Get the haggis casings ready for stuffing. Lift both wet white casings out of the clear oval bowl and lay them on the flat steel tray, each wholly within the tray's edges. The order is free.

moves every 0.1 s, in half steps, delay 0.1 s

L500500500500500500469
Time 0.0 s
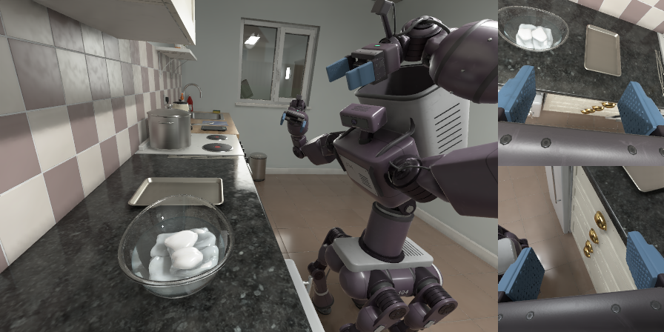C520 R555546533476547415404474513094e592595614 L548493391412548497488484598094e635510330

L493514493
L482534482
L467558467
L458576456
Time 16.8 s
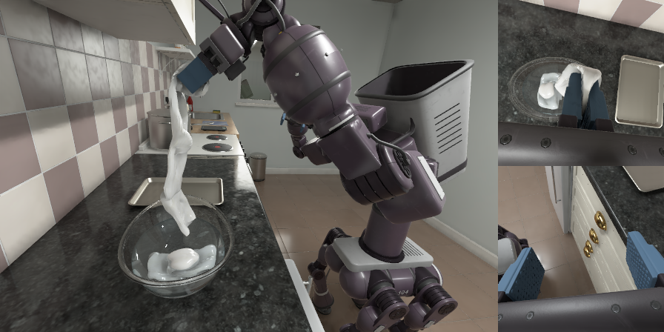C520 R554546533476547415404474513094e592595614 L469503361428568488484500599005e559535350

hold
hold
hold
hold
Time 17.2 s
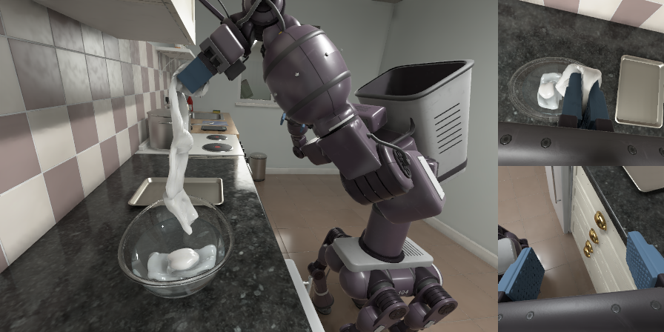C520 R554546533476547415404474513094e592595614 L469503361428568488484500599005e559535350

hold
hold
hold
hold
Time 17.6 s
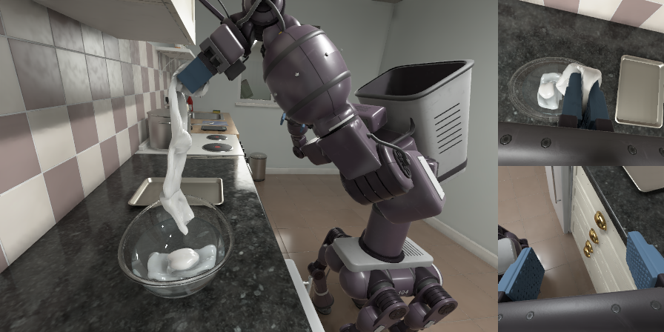C520 R554546533476547415404474513094e592595614 L469503361428568488484500599005e559535350

hold
hold
hold
hold
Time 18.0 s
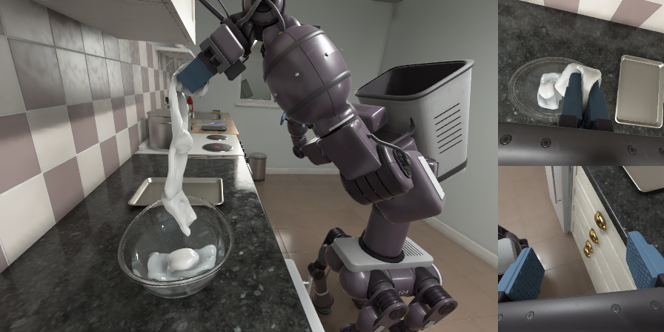C520 R554546533476547415404474513094e592595614 L469503361428568488484500599005e559535350

hold
hold
hold
hold
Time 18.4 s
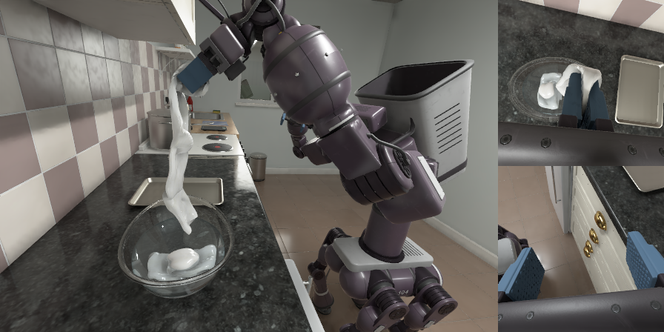C520 R554546533476547415404474513094e592595614 L469503361428568488484500599005e559535350

hold
hold
hold
hold
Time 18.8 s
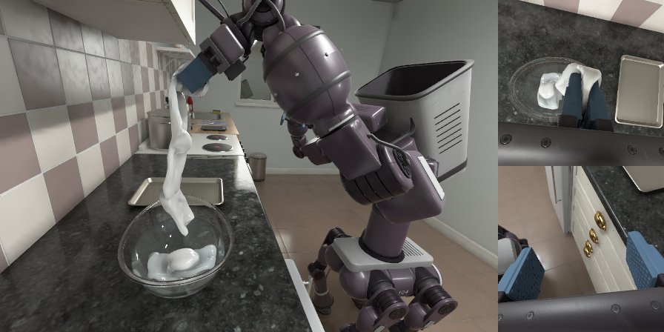C520 R554546533476547415404474513094e592595614 L469503361428568488484500599005e559535350

hold
hold
hold
hold
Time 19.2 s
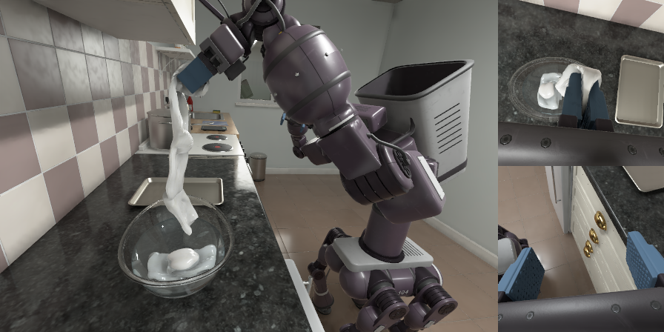C520 R554546533476547415404474513094e592595614 L469503361428568488484500599005e559535350

hold
hold
hold
hold
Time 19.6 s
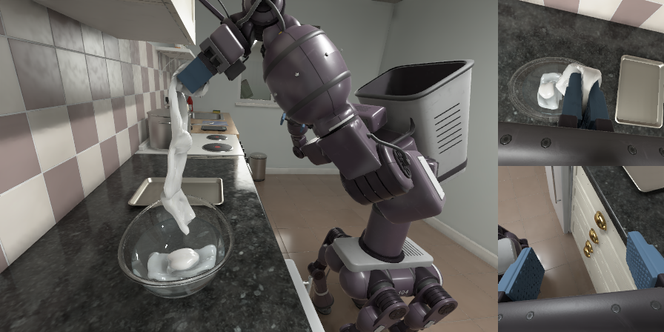C520 R554546533476547415404474513094e592595614 L469503361428568488484500599005e559535350

hold
hold
hold
hold
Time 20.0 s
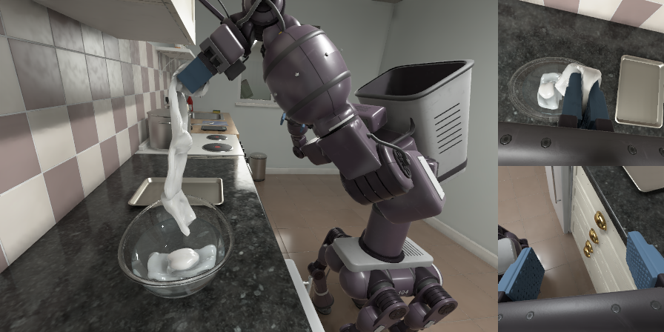C520 R554546533476547415404474513094e592595614 L469503361428568488484500599005e559535350

hold
hold
hold
hold
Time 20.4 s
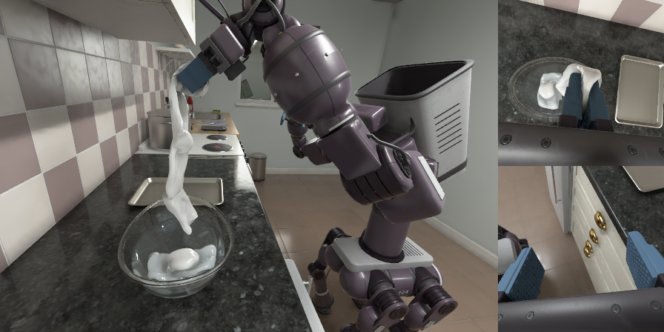C520 R554546533476547415404474513094e592595614 L469503361428568488484500599005e559535350

hold
hold
hold
hold
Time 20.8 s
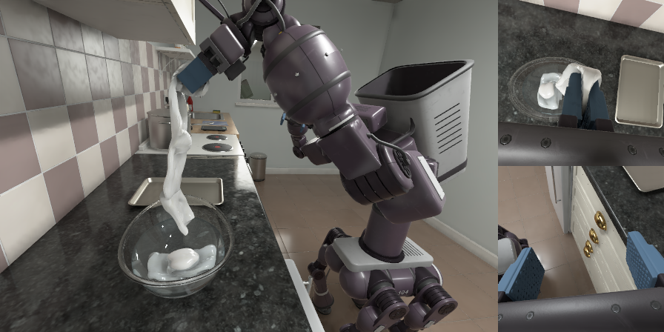C520 R554546533476547415404474513094e592595614 L469503361428568488484500599005e559535350

hold
hold
hold
hold
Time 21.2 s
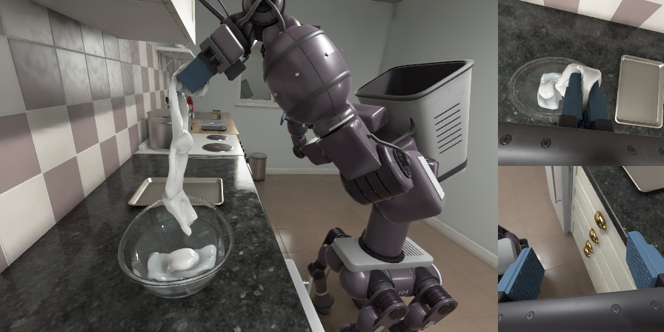C520 R554546533476547415404474513094e592595614 L469503361428568488484500599005e559535350

hold
hold
hold
hold
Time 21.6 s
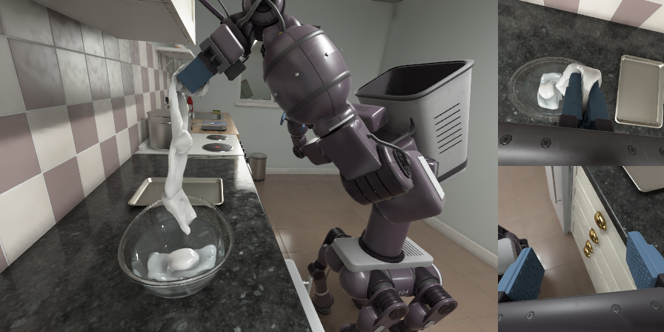C520 R554546533476547415404474513094e592595614 L469503361428568488484500599005e559535350

hold
hold
hold
hold
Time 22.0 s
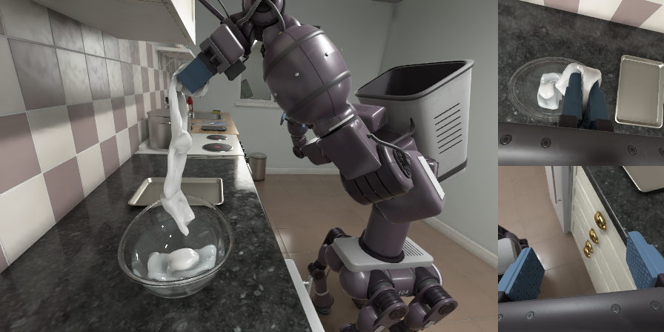C520 R554546533476547415404474513094e592595614 L469503361428568488484500599005e559535350

hold
hold
hold
hold
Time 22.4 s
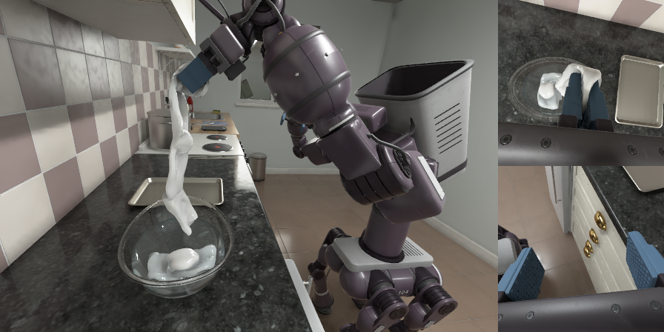C520 R554546533476547415404474513094e592595614 L469503361428568488484500599005e559535350

hold
hold
hold
hold
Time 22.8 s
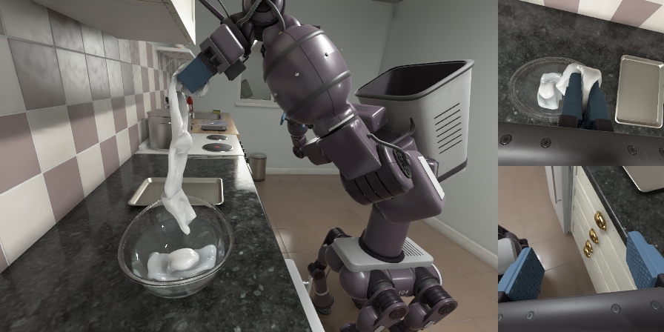C520 R554546533476547415404474513094e592595614 L469503361428568488484500599005e559535350

hold
hold
hold
hold
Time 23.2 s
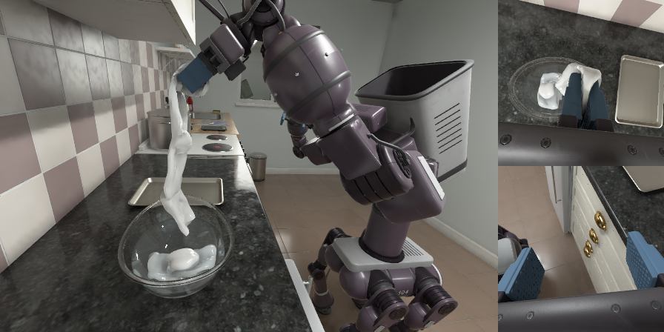C520 R554546533476547415404474513094e592595614 L469503361428568488484500599005e559535350

hold
hold
hold
hold
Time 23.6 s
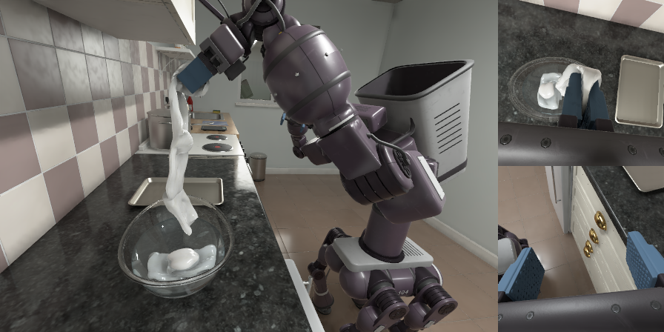C520 R554546533476547415404474513094e592595614 L469503361428568488484500599005e559535350

hold
hold
hold
hold
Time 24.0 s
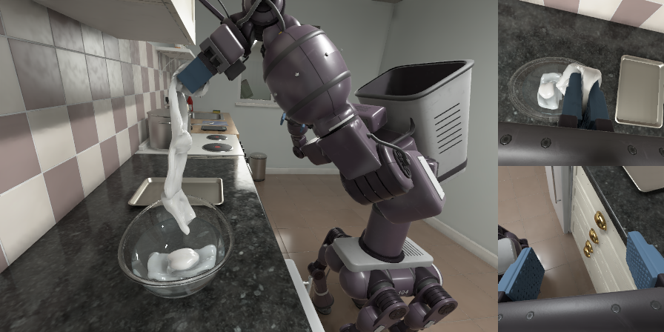C520 R554546533476547415404474513094e592595614 L469503361428568488484500599005e559535350

hold
hold
hold
hold
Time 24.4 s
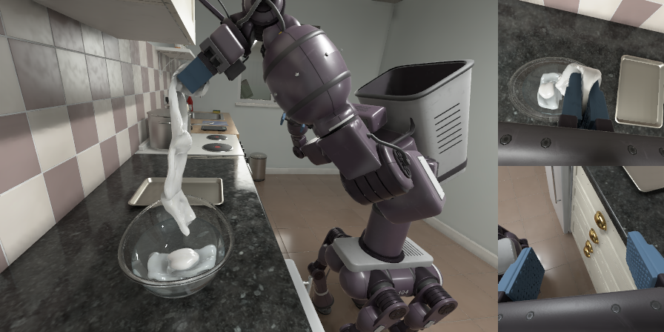C520 R554546533476547415404474513094e592595614 L469503361428568488484500599005e559535350

hold
L526494520500502500500
L550484541
L560462561e517474490
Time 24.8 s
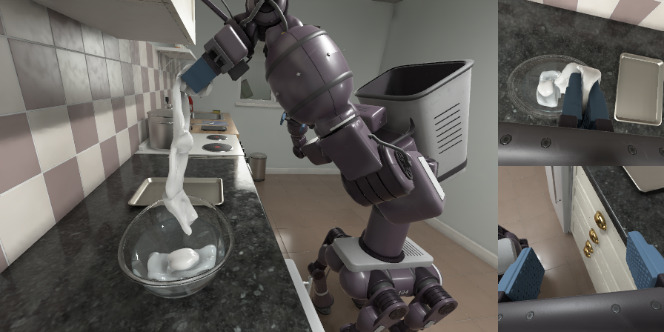C520 R554546533476547415404474513094e592595614 L474501364428568489485500599005e560536349

L555446573500502500500e514448503
L540454583500502498500e507448513
L523474590500504498500e496458522
L503500594500506498500e485474528
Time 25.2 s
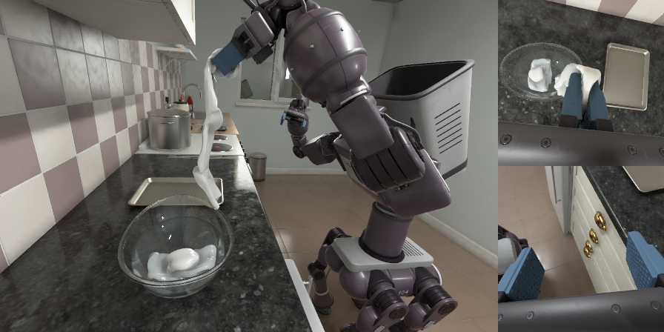C520 R555546533475547415404474513094e592595614 L482493378428569489485500599005e562528349

L489512595500506498500e475484535
L477522597502506498500e466492543
L465528598502506498500e459502552
L457532597500506498500e455506559
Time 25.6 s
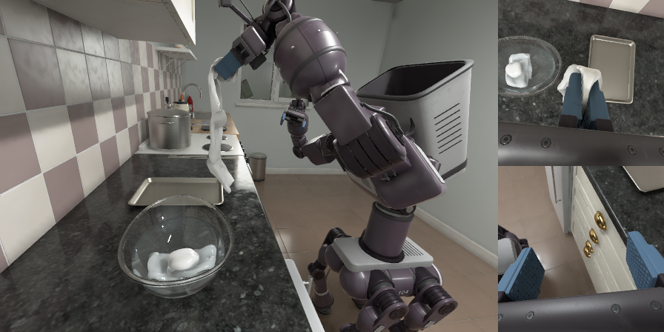C520 R554546533476547415404474513094e592595614 L479496398429570492489500599005e557524356

L449536595500506498500
L441534592500506498500
L438530590502506498500
L440526586
